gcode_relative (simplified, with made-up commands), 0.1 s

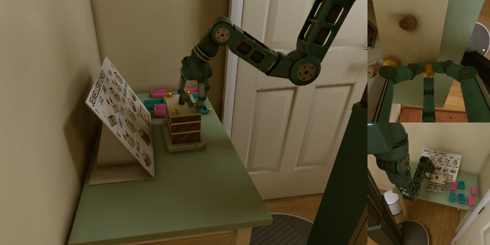R 306 320 964, 0 0 -100, -73 -68 1, 16, tips 0 -16 151, 14 8 151, -14 8 152. Base. Camera -321 776 1331, 73 -48 -49, -55 -83 -1

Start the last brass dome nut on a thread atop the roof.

G91 G1 X-0.3 Y-0.6 Z-1.1 A0.0 B0.0 C0.0 S1.0
